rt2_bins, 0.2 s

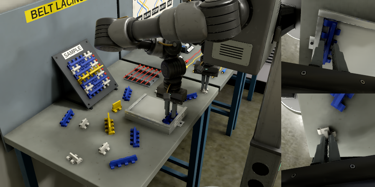R 241 -202 27, 0 0 -100, 98 20 0, 5. L 262 115 57, 0 0 -100, 100 0 0, 18. Base. Camera -181 1057 815, 44 -71 -54, -85 -53 0

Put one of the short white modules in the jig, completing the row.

0 128 130 141 128 128 128 255 130 131 140 128 128 130 214 128 128 128
